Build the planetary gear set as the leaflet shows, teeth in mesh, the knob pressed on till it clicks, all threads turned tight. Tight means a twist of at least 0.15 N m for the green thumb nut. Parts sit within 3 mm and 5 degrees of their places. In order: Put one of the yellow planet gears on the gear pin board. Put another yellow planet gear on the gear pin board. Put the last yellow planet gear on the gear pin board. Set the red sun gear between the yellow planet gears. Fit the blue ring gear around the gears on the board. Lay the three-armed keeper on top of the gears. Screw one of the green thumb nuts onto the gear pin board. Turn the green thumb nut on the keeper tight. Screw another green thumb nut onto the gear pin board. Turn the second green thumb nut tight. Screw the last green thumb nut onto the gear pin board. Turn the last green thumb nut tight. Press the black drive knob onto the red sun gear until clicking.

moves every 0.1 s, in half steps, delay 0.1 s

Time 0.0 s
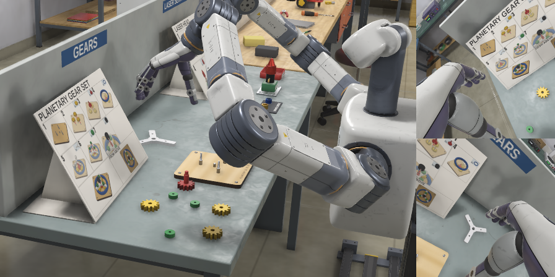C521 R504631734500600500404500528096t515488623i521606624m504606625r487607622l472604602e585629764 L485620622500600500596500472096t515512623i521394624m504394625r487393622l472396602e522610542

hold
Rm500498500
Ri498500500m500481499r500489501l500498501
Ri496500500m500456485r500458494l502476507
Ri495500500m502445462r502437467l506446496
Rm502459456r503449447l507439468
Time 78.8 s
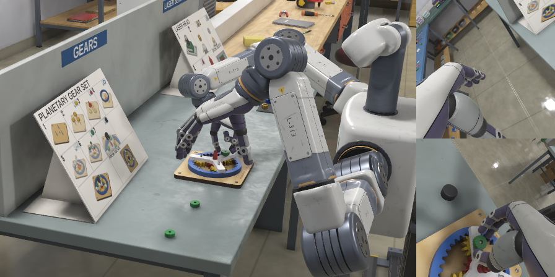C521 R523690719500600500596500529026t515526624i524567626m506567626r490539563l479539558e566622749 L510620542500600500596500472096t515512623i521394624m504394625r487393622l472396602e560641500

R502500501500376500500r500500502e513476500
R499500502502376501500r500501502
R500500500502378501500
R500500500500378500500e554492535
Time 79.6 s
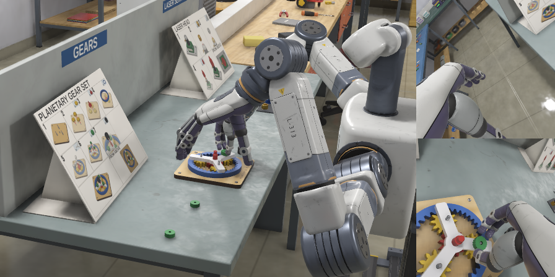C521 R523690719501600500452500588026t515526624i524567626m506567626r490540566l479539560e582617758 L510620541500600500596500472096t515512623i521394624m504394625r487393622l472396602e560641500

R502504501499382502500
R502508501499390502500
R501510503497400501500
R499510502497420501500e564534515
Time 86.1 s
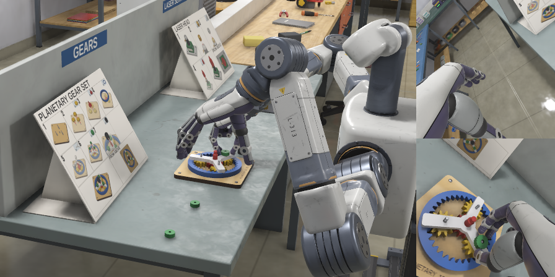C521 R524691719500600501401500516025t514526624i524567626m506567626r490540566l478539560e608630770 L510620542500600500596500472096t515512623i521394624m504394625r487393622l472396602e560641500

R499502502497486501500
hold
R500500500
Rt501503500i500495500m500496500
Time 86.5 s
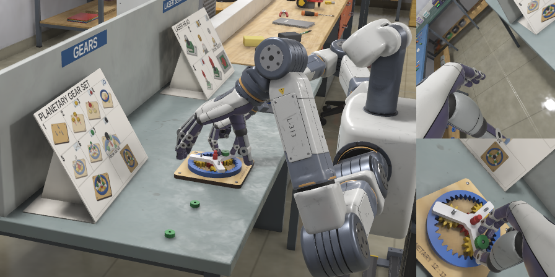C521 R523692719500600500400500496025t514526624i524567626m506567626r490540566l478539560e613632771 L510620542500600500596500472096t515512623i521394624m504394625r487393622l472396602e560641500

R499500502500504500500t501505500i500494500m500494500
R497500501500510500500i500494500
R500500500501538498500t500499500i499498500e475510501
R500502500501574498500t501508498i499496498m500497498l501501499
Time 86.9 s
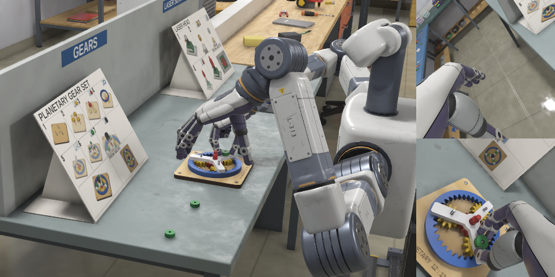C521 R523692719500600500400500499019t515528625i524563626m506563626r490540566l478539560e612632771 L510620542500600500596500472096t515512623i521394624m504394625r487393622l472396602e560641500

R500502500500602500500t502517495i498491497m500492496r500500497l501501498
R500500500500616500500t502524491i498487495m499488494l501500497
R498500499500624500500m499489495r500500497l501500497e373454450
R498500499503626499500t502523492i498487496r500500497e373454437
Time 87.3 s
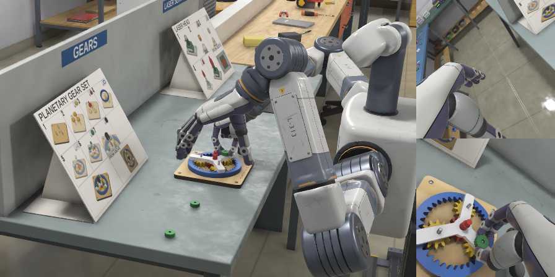C521 R523692719500600499420501560016t515530624i524562625m506562625r490540564l479539558e596629768 L510620542500600500596500472096t515512623i521394624m504394625r487393622l472396602e560641500

R500500500503624499500t503523492l501500498e390460434
R500500500501624498500r500500497l500500498e410454430
R500500500501624498500e427450430
R500498500501624498500r500501497l500500498e447466444
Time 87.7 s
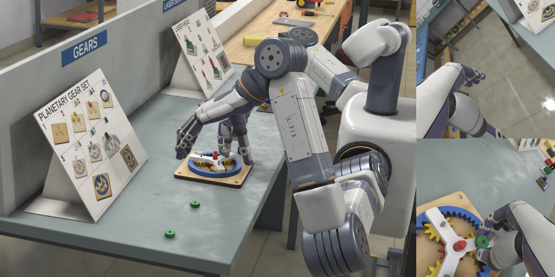C521 R523692719499600500496500600016t514530624i525561625m506562625r490540561l479539555e574620755 L510620542500600500596500472096t515512623i521394624m504394625r487393622l472396602e560641500

R500498500501624498500
R500500500498624499500t504523492r500501498l500501498e475510483
R500498500498622499500
R500498500500624500500
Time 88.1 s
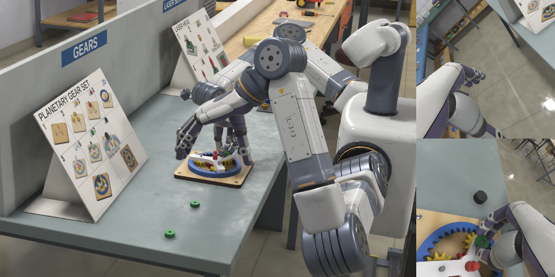C521 R523692719500600500575500566016t514531624i525561626m506562625r490541558l479540553e565618747 L510620542500600500596500472096t515512623i521394624m504394625r487393622l472396602e560641500

R500500500500624500500t505523492r500501499l500501499
R500500500500624500500
R503498499499622502500t508523492m500488495r500501499l500501499
R501498498499622502500
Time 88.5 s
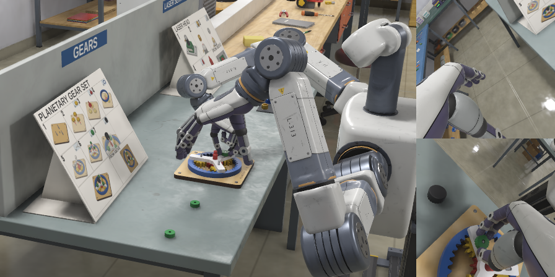C521 R523692719500600500599500484015t510531623i525560625m506563625r490542557l478541551e567622751 L510620542500600500596500472096t515512623i521394624m504394625r487393622l472396602e560641500

R501498498499622502500t513523492i496488495r499501499
R500498500500624500500
R502500501500624500500e601528558
R503500504499624502500t516522492i496486495r500501500
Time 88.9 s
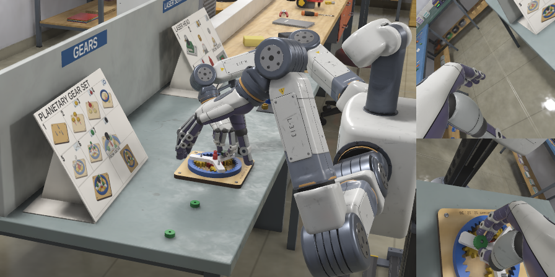C521 R523692718500600501550500414013t508532623i525561625m507560625r490542556l478542551e581624761 L510620541500600500596500472096t515512623i521394624m504394625r487393622l472396602e560641500

R506500505497592501500i497485494m499494497
R509498504497544501500t510518494i497487496m499494498e549512517
R511498501500512500500t510518494i498485495m500494498e519510507
hold
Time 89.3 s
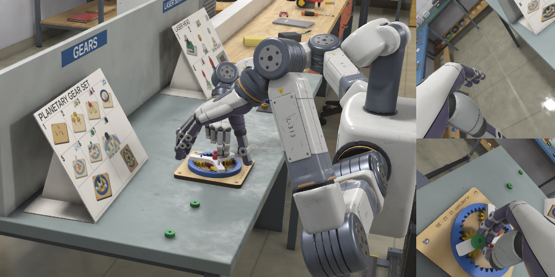C521 R522692719500600499491499400006t506537622i524562625m506555622r490543556l478542551e597628768 L510620542500600500596500472096t515512623i521394624m504394625r487393622l472396602e560641500

hold
Rt510510497
R512502503t509502500i497492497m500500499r500499502l500499501
Rt508488504i499502499m500509501r500498506l501499503
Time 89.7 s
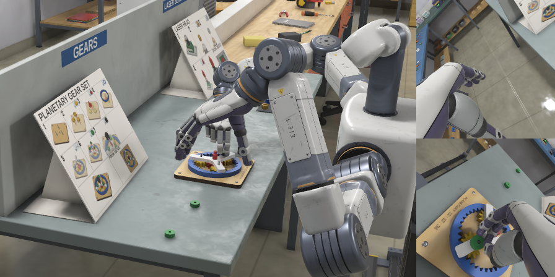C521 R522691718499600499487499401000t507545619i525560626m506555623r490543556l478542551e598629768 L510620541500600500596500472096t515512623i521394624m504394625r487393622l472396602e560641500

R512498503t506480505i500508500m500514502l501498507
R510484503503494499500t507477505i500509500l501499505
R507470499503486499500t510479504r500500502
R495462487501466498500t506489501i499503500r500500502l500500502
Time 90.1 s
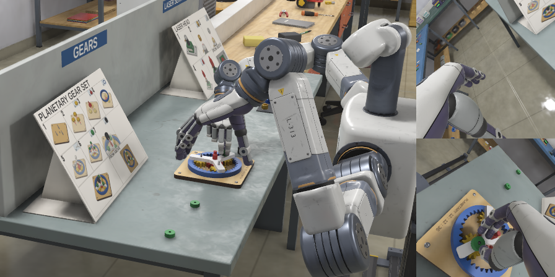C521 R523689719500600499488499401022t511530623i524567625m506567625r490541562l479539557e598629768 L510620542500600500596500472096t515512623i521394624m504394625r487393622l472396602e559641500

R489464472501442498500t502499500r500500502
R486476460500420500500t499503500r500500502l500500502
R486488451500404500500r500500502
R485496448500398500500e390488438
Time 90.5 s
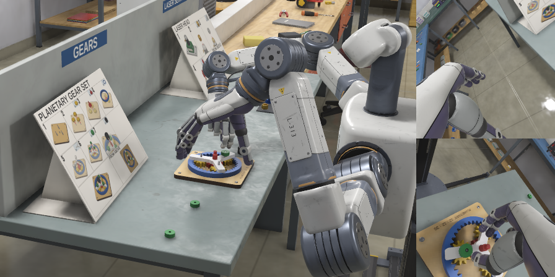C521 R522682714500600500525500403032t516522624i523570625m506569625r490541564l478539559e587626764 L510620542500600500596500472096t515512623i521394624m504394625r487393622l472396602e560641500

R484498450501398498500r500499501e396486430
R484500450502398501500e405490425
R484502450502396501500e415496423
R484500450500396500500e425490420
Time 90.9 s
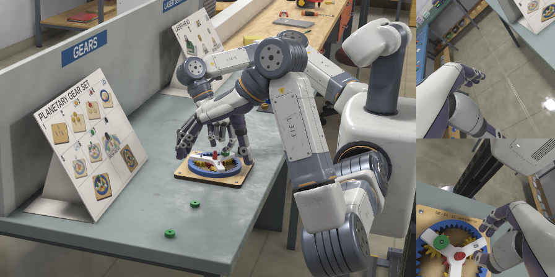C521 R518682704500600500584500445031t515524624i523570625m506569625r490541566l478540559e566623750 L510620542500600500596500472096t515512623i521394624m504394625r487393622l472396602e560641500

R484500450501398498500e438468412
R485500448500398500500e453446404
R485498448500398500500e467442407
R484498450502398501500e475462423
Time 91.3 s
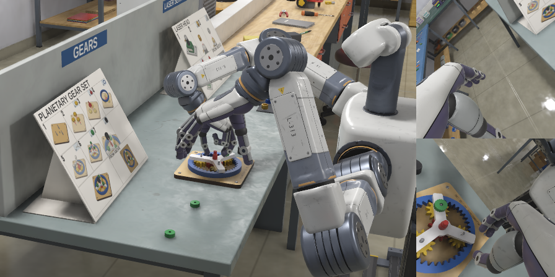C521 R515682693500600500599500517031t515524624i523570625m506569625r490540566l478540559e553617732 L510620542500600500596500472096t515512623i521394624m504394625r487393622l472396602e560641500

R485500453502398501500e479478441
R485502453500398500500e486486455
R484500450498398499500e492486465
R485500448500396500500e498484472
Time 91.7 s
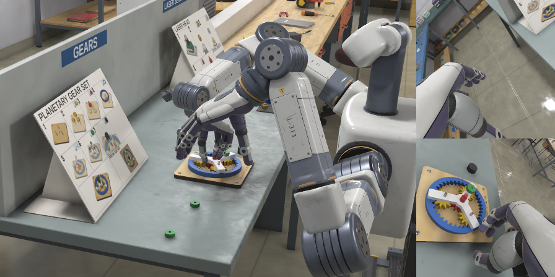C521 R512682683500600500562500579031t515524624i523570625m506569625r490540566l478540559e548611719 L510620542500600500596500472096t515512623i521394624m504394625r487393622l472396602e560641500

R485500448500398500500e502484483
R484500450500398500500e505486494
R484500450500398500500e509488504
R486500451499396502500
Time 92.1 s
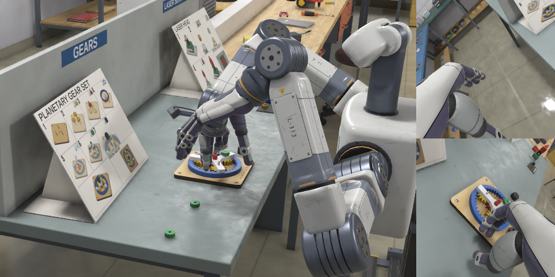C521 R508682672500600500492500600031t515524624i523570625m506569625r490540566l478540559e548609715 L510620541500600500596500472096t515512623i521394624m504394625r487393622l472396602e560641500

R486500451499398502500e509508533
R485500453498398499500
R485504453498398499500
R486514455498406499500
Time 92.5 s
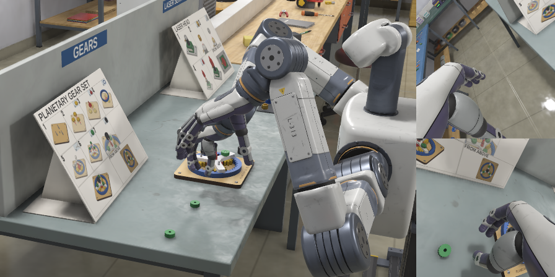C521 R505682662500600501427500568031t515524624i523570625m506569625r490540566l478540559e550609720 L510620541500600500596500472096t515512623i521394624m504394625r487393622l472396602e560641500

R488526461499418502500
R491536473497442501500
R495540487498468499500
R498528495498488499500
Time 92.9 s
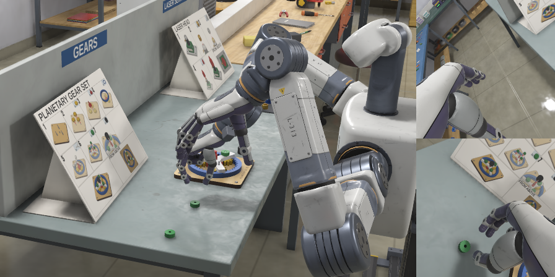C521 R503686654500600501401499516031t515524624i523570625m506569625r490540566l478540559e550615727 L510620542500600500596500472096t515512623i521394624m504394625r487393622l472396602e560641500

hold
hold
hold
hold
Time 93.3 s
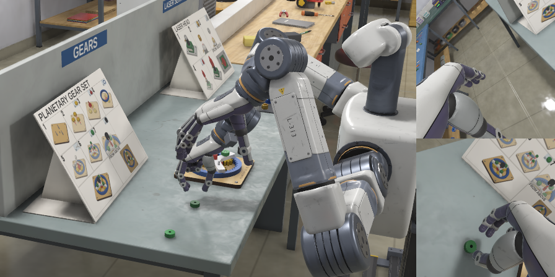C521 R502690653500600500401500511031t515524624i523570625m506569625r490540566l478540559e550617727 L510620542500600500596500472096t515512623i521394624m504394625r487393622l472396602e560641500

R499520502
R499538502
R502546501
R504542502
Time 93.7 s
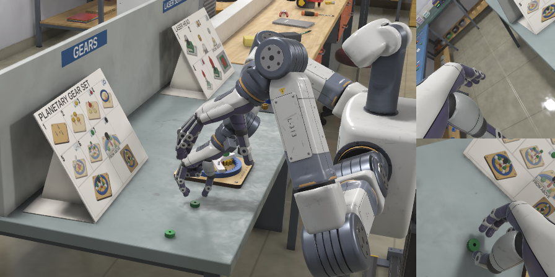C521 R502695653500600500401500511031t515524624i523570625m506569625r490540566l478540559e549619727 L510620542500600500596500472096t515512623i521394624m504394625r487393622l472396602e560641500

R504534500
R503524499
R500512500
hold
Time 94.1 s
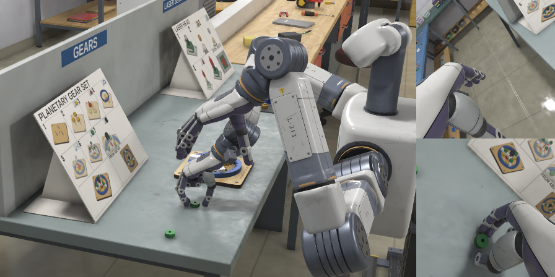C521 R503701653500600500401500511031t515524624i523570625m506569625r490540566l478540559e547623727 L510620542500600500596500472096t515512623i521394624m504394625r487393622l472396602e560641500

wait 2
R498500499t500505500i500495500m500495500
hold
R496500498t500505500i500495500m500495500
Rt500504500i500495500m500495500
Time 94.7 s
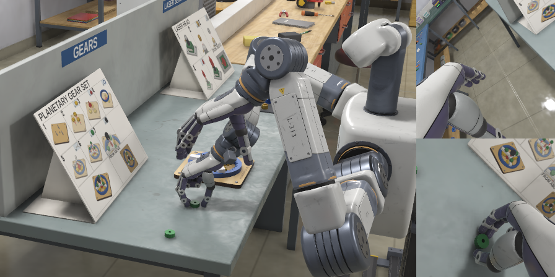C521 R503701653500600500401500511024t515527624i523567625m506566625r490540566l478540559e547624727 L510620542500600500596500472096t515512623i521394624m504394625r487393622l472396602e560641500

Rt500504500i500495500m500495500
R498498499t500499500i500494500m500499500
Rt501506498i500498499m500498498
R499494502t501514496i499496498m499495497r500500497l501500498
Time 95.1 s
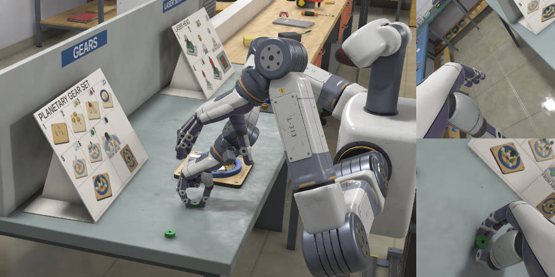C521 R502701653500600500401500511019t515528625i524562626m507562626r490540566l478540559e547624726 L510620542500600500596500472096t515512623i521394624m504394625r487393622l472396602e560641500

R500476504500498500500t502517495i499496498m499494497e511480505
R501454512500496500500i499494498r500500497l501501497
R501438534500490500500t501514496i499492498m500493498r500500497
R503436563500484500500l500500498
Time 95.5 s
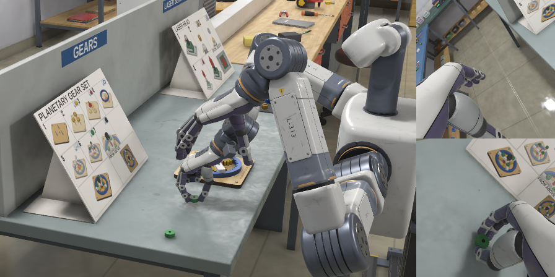C521 R502696654500600500400500510017t515531624i524563625m506562625r490540563l479540557e549620728 L510620542500600500596500472096t515512623i521394624m504394625r487393622l472396602e560641500

R505448591498476499500t501514496m500492497r500500497l500500498
R506466607498472499500t501515496l500500498
R506482616500470500500i498492497r500501497l500501498
R506492616500468500500t501516495r500501497l500501498e600524588
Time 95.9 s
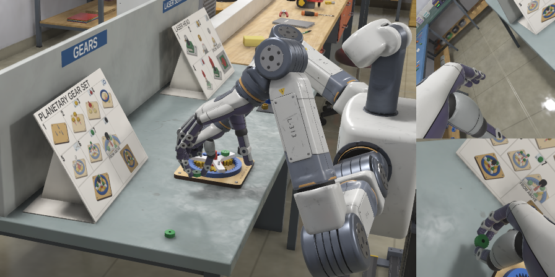C521 R503685671500600499400500494017t515530624i524563626m506562625r490540560l479540554e564618746 L510620542500600500596500472096t515512623i521394624m504394625r487393622l472396602e560641500

R506496616500468500500l500501498
R506498616500468500500
R507502614500470500500r500501499l500501499
R505504609500470500500
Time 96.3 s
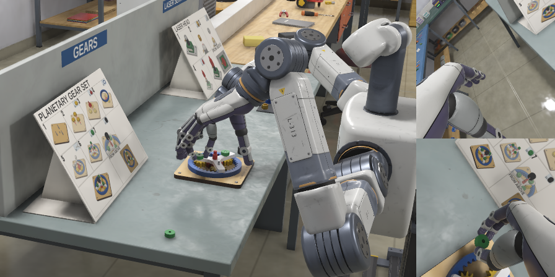C521 R504684695500600499404500472017t515530624i523563625m506562625r490541557l478541552e584624762 L510620541500600500596500472096t515512623i521394624m504394625r487393622l472396602e560641500

R505508587502476501500
R503512559502484501500r500501499
R501510529503492499500
hold
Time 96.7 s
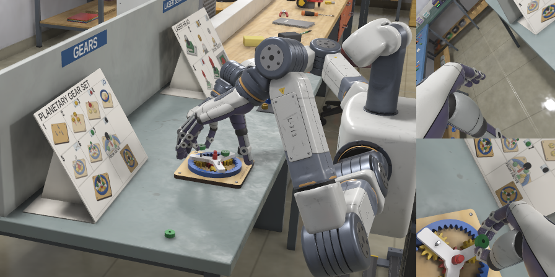C521 R506686713500600499410499457017t515531624i523563625m506562625r490542556l478542551e596632769 L510620542500600500596500472096t515512623i521394624m504394625r487393622l472396602e560641500

hold
R499500497500500500500
hold
R500504500
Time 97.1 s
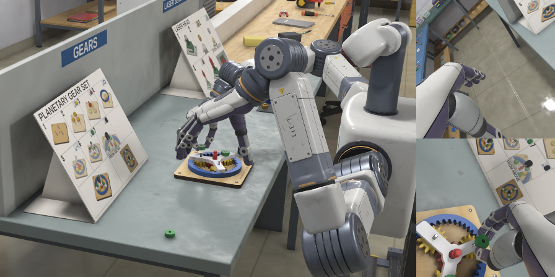C521 R505686715500600500410500455017t515531624i523563625m506562625r490543556l478542551e597632769 L510620542500600500596500472096t515512623i521394624m504394625r487393622l472396602e560641500

R502514501
R504522500
R503524499e502502501
R500518500
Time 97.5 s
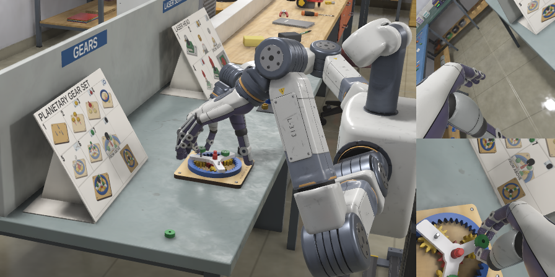C521 R506689714500600500410500455017t515531624i523563625m506562625r490543556l478542551e597633769 L510620542500600500596500472096t515512623i521394624m504394625r487393622l472396602e560641500

R500510500
hold
hold
R500500500500530500500
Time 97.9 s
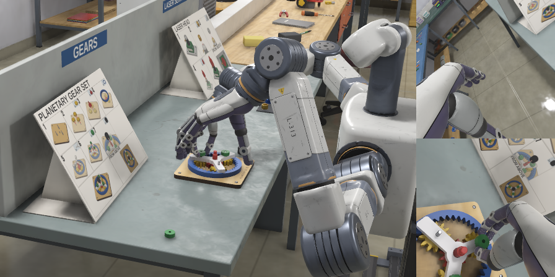C521 R506691715500600500410500455017t515531624i523563625m506562625r490543556l478542551e597633769 L510620542500600500596500472096t515512623i521394624m504394625r487393622l472396602e560641500

R498500499500562500500
R499498497500580500500
R499498497500588500500
R498500499500596500500
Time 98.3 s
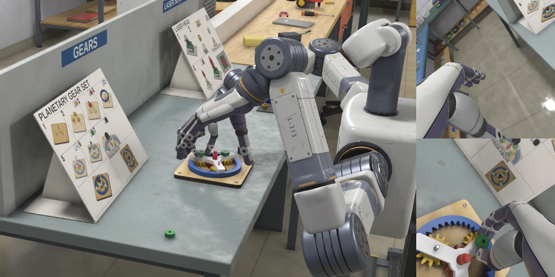C521 R506691715500600500401500489017t514531624i523562625m506562625r490543556l478542551e595631768 L510620542500600500596500472096t515512623i521394624m504394625r487393622l472396602e560641500

R498500499502602501500
R498498499502608501500
R498500499502612501500
R498500499501612498500
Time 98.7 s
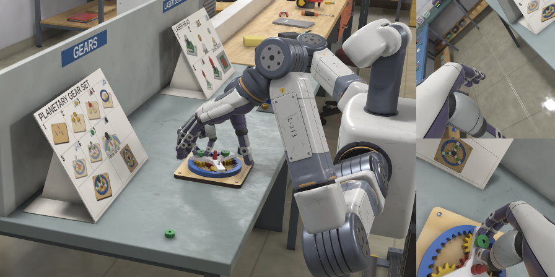C521 R506691715500600499418500557017t514530624i523562625m506562625r490543556l478542551e582627762 L510620542500600500596500472096t515512623i521394624m504394625r487393622l472396602e560641500

R498500499501612498500e412486433
R498500499501612498500e424472428
R500500500501612498500e435458422
R500498500501612498500e446464427
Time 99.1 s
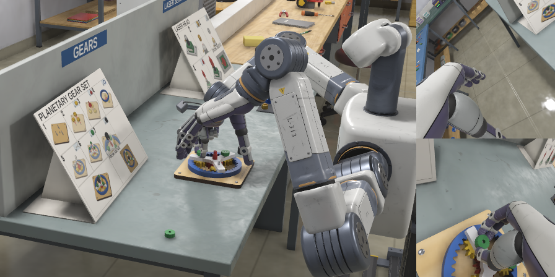C521 R506691715499600500483500599017t514530624i523562625m506562625r490543556l478542551e564623749 L510620542500600500596500472096t515512623i521394624m504394625r487393622l472396602e560641500

R500500500501612498500e455476436
R500500500499614497500e462496450
R500498500498614499500
R500500500500608500500
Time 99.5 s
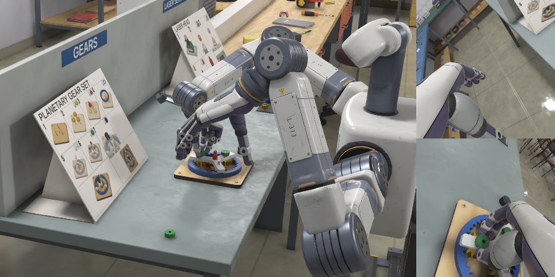C521 R506691715500600501559500581017t514530624i523562625m506562625r490543556l478542551e555618736 L510620541500600500596500472096t515512623i521394624m504394625r487393622l472396602e560641500

R500500500500570500500
R500498500500528500500
hold
hold
